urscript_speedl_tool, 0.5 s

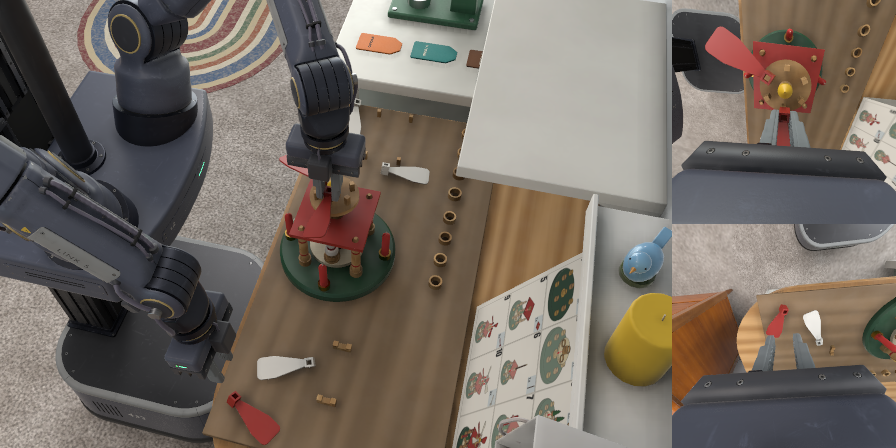R -196 949 439, 13 99 -3, 26 0 97, 26. L -35 875 703, 0 100 0, 97 0 -26, 14. Base. Camera 1106, -2 81 59, 100 3 0

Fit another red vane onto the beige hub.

speedl(in_tool([0.000, 0.000, 0.000, 0.00, 0.00, 0.00]), a=5) # right
rq_move(196) # right
speedl(in_tool([-0.001, -0.003, 0.023, -0.03, -0.02, 0.00]), a=5) # left
rq_move(233) # left
set_base([0.000, 0.000, 0.000])
